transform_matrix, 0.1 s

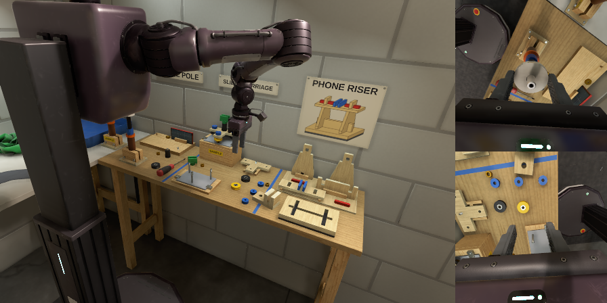R 401 -299 211, 0 0 -100, -100 5 0, 50. L 392 257 252, 0 -1 -100, 91 42 0, 56. Base. Camera -466 -650 649, 82 37 -44, 44 -90 5
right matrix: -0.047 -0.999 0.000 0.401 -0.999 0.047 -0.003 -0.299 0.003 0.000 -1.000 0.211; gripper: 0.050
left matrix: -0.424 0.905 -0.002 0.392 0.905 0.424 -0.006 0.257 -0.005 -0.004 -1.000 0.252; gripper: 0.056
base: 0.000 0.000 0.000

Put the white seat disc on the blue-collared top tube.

right matrix: -0.047 -0.999 0.000 0.402 -0.999 0.047 -0.003 -0.299 0.003 0.000 -1.000 0.211
left matrix: -0.424 0.906 -0.001 0.392 0.906 0.424 -0.007 0.257 -0.006 -0.004 -1.000 0.252; gripper: 0.070
